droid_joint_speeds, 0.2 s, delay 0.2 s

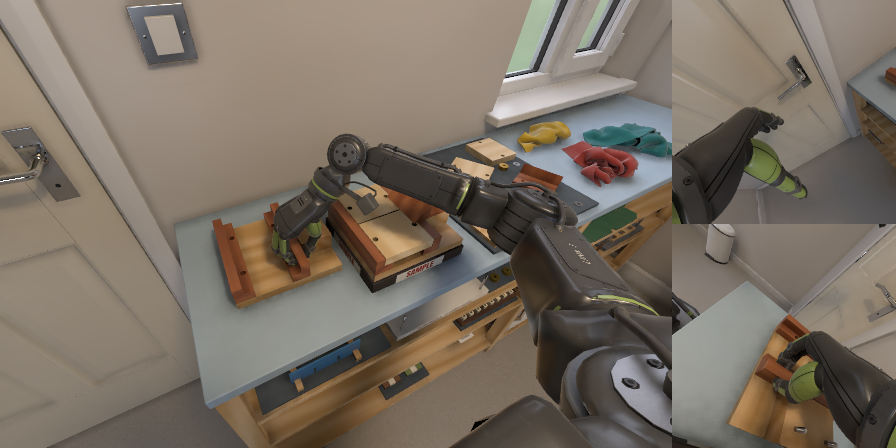R joints 65 46 -63 91 103 -72 -52, 482 -151 54, 2 4 -100, 2 100 4, 12, tips 16 33 124, 24 60 125, 7 60 124, -10 43 56, -22 42 51. L joints 109 65 -72 102 83 -93 36, 478 329 318, 0 0 -100, -100 0 0, 96, tips 15 12 123, 21 -106 124, 4 -106 125, -13 -107 122, -28 -104 102. Torso joints 340. Base. Camera 93 -36 513, 65 -33 -68, -45 -89 0

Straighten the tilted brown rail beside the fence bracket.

[0.15, 0.04, -0.12, 0.03, 0.10, 0.02, 0.03, 1.00, 0.000, 0.000, 0.000, 0.000, 0.000, 0.000, 0.000, 0.000, 0.000, 0.000, 0.000, 0.000, 0.000, 0.000, 0.000, 0.01, 0.00, 0.00, 0.00, 0.00, -0.01, 0.00, 0.00, 0.000, 0.000, 0.000, 0.000, 0.000, 0.000, 0.000, 0.000, 0.000, 0.000, 0.000, 0.000, 0.000, 0.000, 0.000, -0.003, 0.000, 0.000, 0.00]
